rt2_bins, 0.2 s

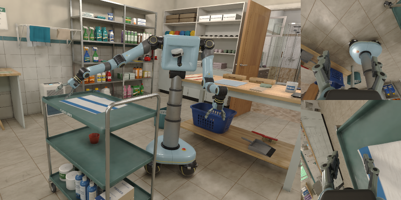R 429 -896 860, 33 -65 -68, -32 60 -73, 68. L 450 241 745, -23 0 -97, 0 -100 0, 104. Camera 1790 -270 1233, -96 2 -27, 0 100 6

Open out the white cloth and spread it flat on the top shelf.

0 129 151 140 135 141 142 88 128 128 128 128 128 128 0
